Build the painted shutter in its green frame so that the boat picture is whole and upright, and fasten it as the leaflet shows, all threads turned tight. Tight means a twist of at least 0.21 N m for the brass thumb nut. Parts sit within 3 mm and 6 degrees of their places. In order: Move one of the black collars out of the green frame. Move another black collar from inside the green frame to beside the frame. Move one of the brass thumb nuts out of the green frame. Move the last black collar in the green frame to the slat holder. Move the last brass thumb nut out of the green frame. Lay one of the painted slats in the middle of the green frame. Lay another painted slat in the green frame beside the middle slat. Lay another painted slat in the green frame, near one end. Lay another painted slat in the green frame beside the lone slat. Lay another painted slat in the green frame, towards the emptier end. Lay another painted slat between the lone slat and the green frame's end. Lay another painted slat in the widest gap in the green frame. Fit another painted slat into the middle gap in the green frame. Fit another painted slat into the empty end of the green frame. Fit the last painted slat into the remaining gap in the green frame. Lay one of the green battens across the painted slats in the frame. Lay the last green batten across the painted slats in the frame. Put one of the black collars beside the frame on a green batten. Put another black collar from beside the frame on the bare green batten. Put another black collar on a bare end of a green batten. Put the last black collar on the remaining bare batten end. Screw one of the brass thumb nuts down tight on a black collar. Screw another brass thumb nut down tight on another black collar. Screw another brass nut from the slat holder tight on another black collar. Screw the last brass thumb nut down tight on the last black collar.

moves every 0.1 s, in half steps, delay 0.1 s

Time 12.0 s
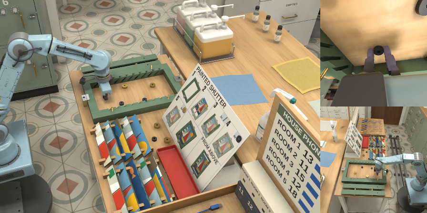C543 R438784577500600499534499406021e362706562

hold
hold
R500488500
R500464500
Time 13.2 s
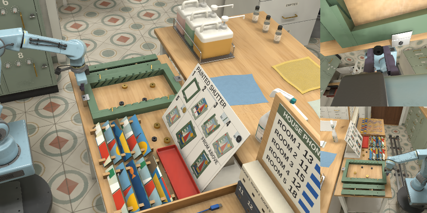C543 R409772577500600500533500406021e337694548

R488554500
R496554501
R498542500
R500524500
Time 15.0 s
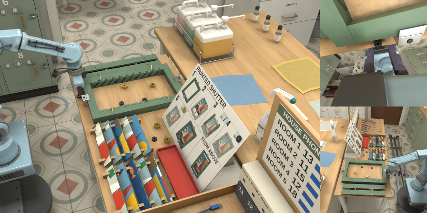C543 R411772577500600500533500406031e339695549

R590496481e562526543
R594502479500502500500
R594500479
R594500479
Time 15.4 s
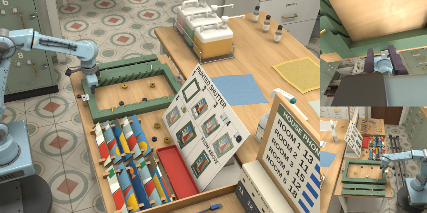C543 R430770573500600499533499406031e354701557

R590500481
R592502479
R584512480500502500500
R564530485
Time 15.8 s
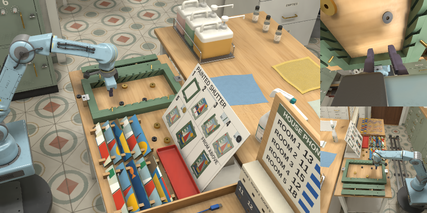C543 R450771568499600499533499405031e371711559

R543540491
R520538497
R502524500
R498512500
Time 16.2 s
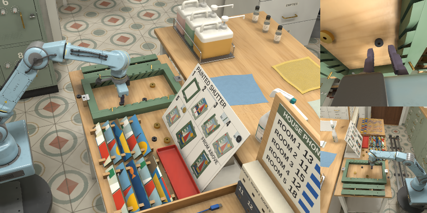C543 R458778566499600499532500405031e377716560

hold
hold
hold
hold
R500516498
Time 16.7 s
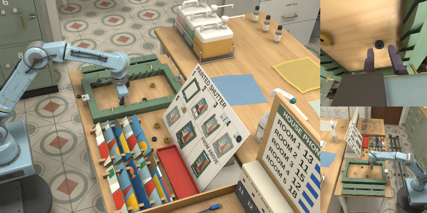C543 R458779566499600499532500405031e377715560

R502530498502500498500
R502524498
R501510496
hold
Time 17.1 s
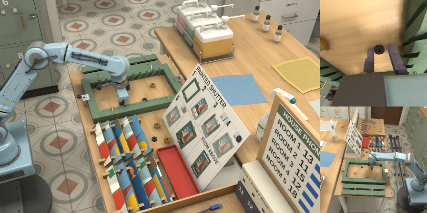C543 R458783566500600500532500405031e378716560

hold
hold
R500500500500500500469
hold
hold
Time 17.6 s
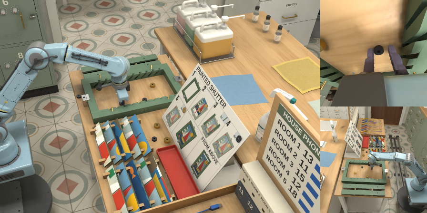C543 R458784566500600500532500405024e378716560

hold
hold
hold
R500488500
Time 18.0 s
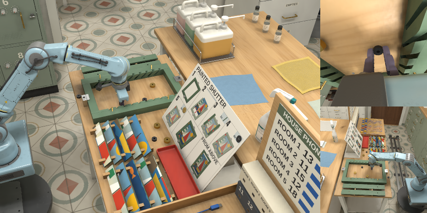C543 R458784566500600500532500405020e378716560

R500464500
R481452493
R450454480
R424464470
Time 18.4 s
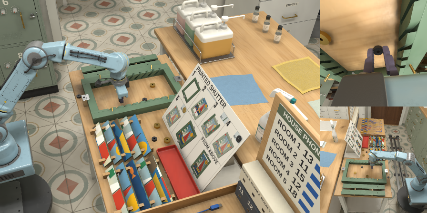C543 R455776564500600500532500405020e372711558

R415480463
R413492464498498502500
R411498464
R411500466
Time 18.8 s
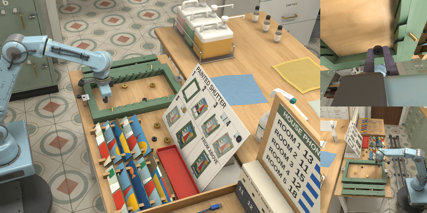C543 R439772558500600500532500405020e359702552

R411500464500498500500
R426510470
R452528481
R480544491
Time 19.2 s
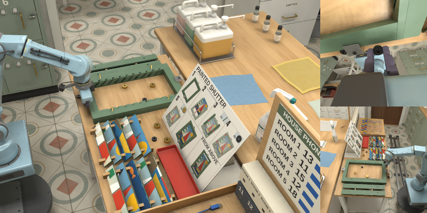C543 R420773550501600500533500406020e343695543

R493550497
R498540498
R500522500
R500508500
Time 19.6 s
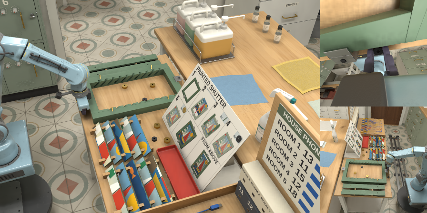C543 R417783549500600500533500406019e344695544

hold
hold
R500502500500500500518
hold
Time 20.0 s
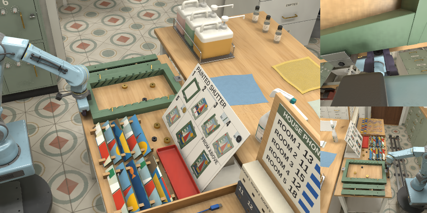C543 R417784549500600500533500406020e344695544

hold
hold
R500494500
R500474502
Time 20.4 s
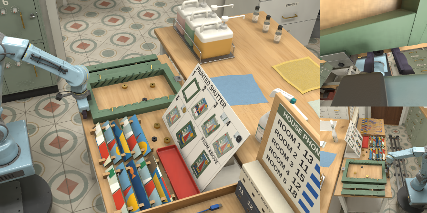C543 R417783549500600500533500406038e344695544

R501454508
R511440520
R528438534
R547462553e533514539
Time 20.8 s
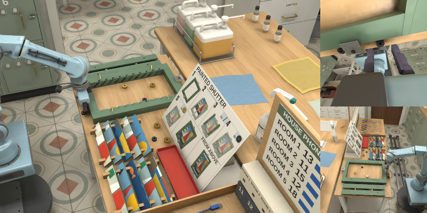C543 R420771553501600500533500406038e342695544

R562488571
R570502580500502500500
R569502576
R567502578500502500500
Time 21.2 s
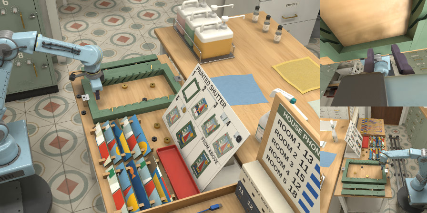C543 R435770569500600500532499405038e355702556

R567502576
R569504576502502500500
R567510576
R562522571
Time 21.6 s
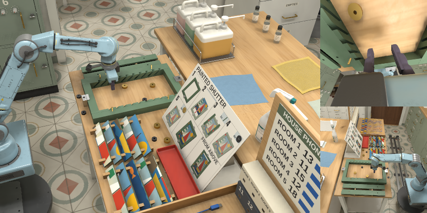C543 R450771586500600500531500405038e370713566

R557530562500502500500
R542532544
R522526525
R508514511
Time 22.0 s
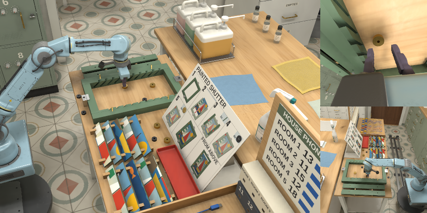C543 R459777596500600499530500405038e380724572

hold
hold
hold
hold
R502512500
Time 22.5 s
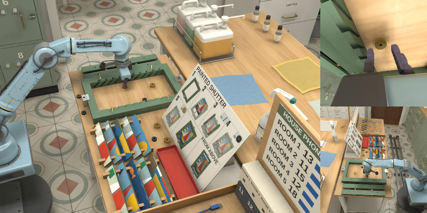C543 R459778597500600500530500405038e381724573

R504526499
R502530500
R500522498
R500512498
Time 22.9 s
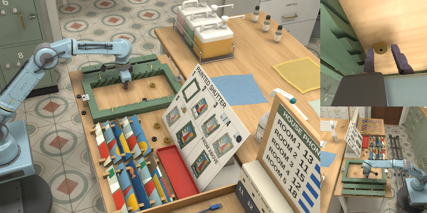C543 R459782597500600500530500405038e381725573

R502504498
R502502498
hold
hold
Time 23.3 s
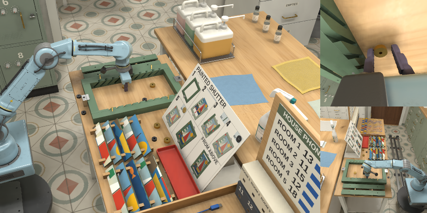C543 R459784596500600500530500405038e381725573

hold
R500500500500500500463
hold
hold
hold
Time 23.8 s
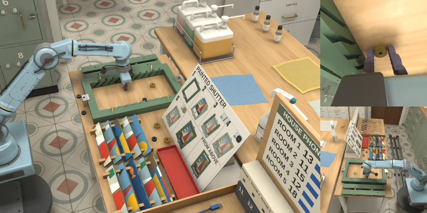C543 R459784596500600500530500405027e381725573

hold
hold
R500486500
R500464500
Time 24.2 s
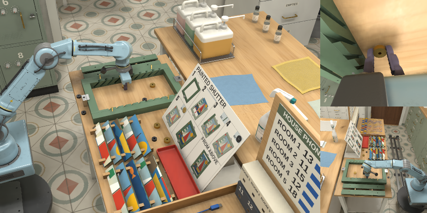C543 R459784596500600500530500405026e381725573

R479452497
R442454495500498500500
R414464494
R403478492500498500500e411434486
